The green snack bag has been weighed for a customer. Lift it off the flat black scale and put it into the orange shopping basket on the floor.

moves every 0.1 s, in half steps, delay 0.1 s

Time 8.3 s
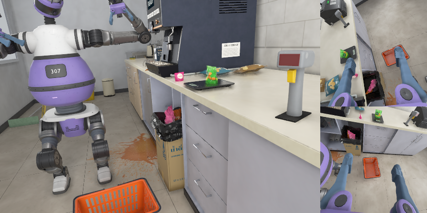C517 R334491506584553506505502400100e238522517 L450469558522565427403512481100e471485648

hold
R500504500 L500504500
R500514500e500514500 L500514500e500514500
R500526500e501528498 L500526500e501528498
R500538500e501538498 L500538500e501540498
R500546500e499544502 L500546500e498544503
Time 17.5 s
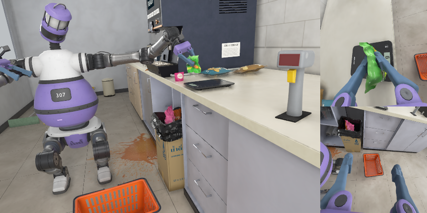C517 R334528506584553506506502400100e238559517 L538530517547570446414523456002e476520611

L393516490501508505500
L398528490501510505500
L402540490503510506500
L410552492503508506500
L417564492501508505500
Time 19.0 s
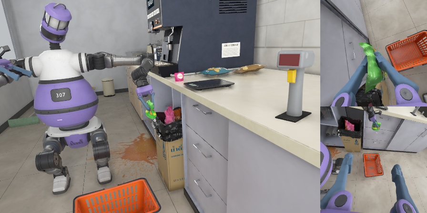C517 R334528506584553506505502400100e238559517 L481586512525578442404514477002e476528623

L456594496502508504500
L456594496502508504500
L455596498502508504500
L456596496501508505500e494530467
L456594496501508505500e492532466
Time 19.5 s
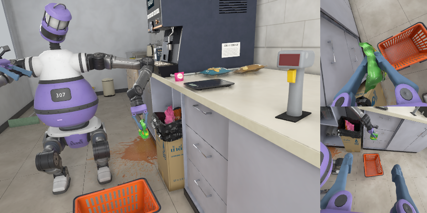C517 R334528506584553506505502400100e238559517 L468613511518580442402511485002e475537616

L458594497502508504500e489538464
L457596499502508504500
L456594496501508503500
L456594496502508504500
L456594496502508504500
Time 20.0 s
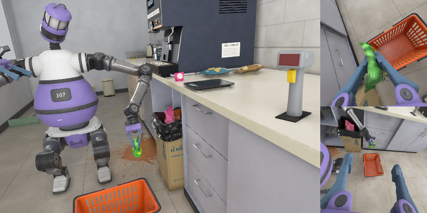C517 R334528506584553506505502400100e238559517 L456639510510581443401508493002e472548606

L455594498502508504500e470554467
L455596498502508504500e466556467
L458594497501508503500e461558468
L457594499501508505500e454560472
L456594496502508504500e446568478
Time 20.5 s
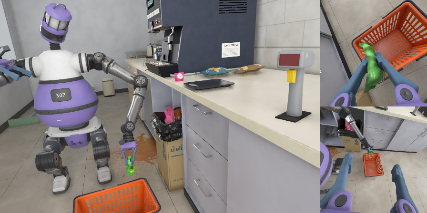C517 R334528506584553506505502400100e238560517 L445665509503583444400504501002e463564597

L456594496501508503500e437574485
L460586498501506503500e435566484
L466576499502506504500e439550477
L473560499
L480544498502502501500
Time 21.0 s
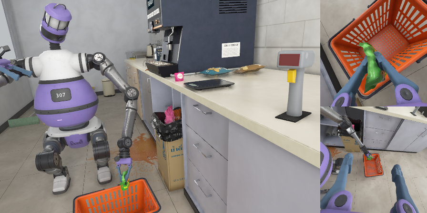C517 R334528506584553506505502400100e238559517 L434689508496584445400500508002e446581591

L489522499500502500500
hold
L502500501
hold
hold
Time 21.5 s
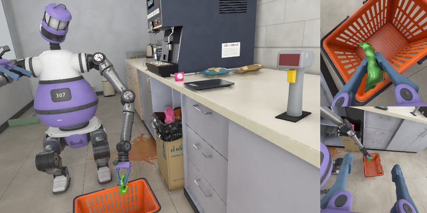C517 R334528506584553506505502400100e238560517 L432693508495584445400500509002e441584588

hold
hold
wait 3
L498526499497500501500
L497552501495500501500
L495556504495500501500
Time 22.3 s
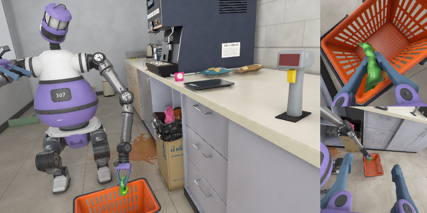C517 R334528506584553506505502400100e238560517 L431697508495583444400500509002e438585586

L502540501496500500500
L501518494
hold
hold
hold
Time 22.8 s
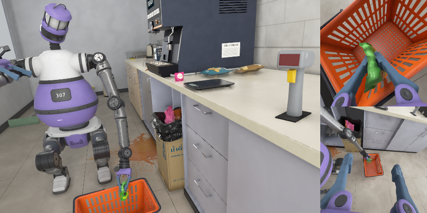C517 R334528506584553506505502400100e238559517 L431704508495581442400500509002e422590579

hold
hold
L500500500500500500540
L500500500500500500540
L500500500500500500540
L500500500500500500532
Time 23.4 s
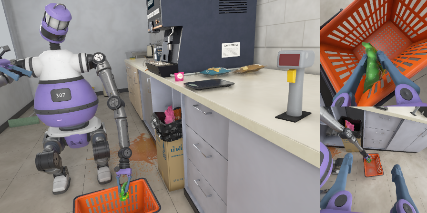C517 R334528506584553506505502400100e238560517 L431704508495581442400500509028e422590579

hold
hold
L500500500500500500525
L500494504
L500476504
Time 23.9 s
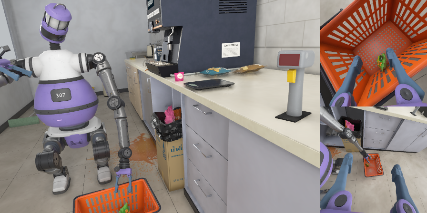C517 R334528506584553506505502400100e238560517 L431704508495581442400500509074e422590579

L500460500500500500525
L498442496
L499428497502500501500e559494575
L505418496503500499500e554486563
L500416496e552476546
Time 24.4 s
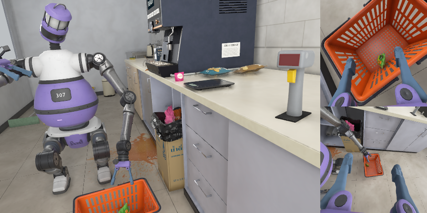C517 R334528506584553506506502400100e238560517 L431690508495582444400500508099e440588594

L498420499502500501500
L497432501503500502500
L497450501
L498474499
L498492499500500500500
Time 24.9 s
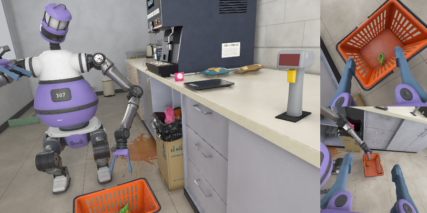C517 R334528506584553506506502400100e238560517 L431672508495584445400500509099e451581602

hold
hold
hold
hold
hold
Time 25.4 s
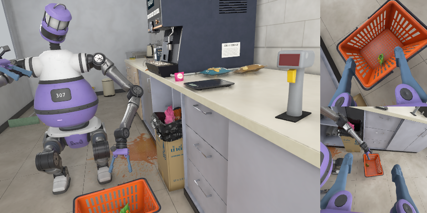C517 R334528506584553506505502400100e238560517 L431672508495584445400500509099e451581603

hold
hold
hold
hold
hold
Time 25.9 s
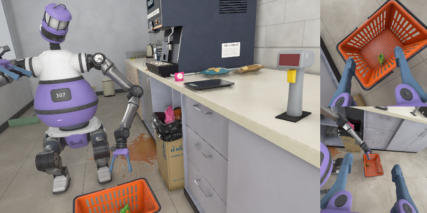C517 R334528506584553506505502400100e238560517 L431672508495584445400500509099e451581603

done
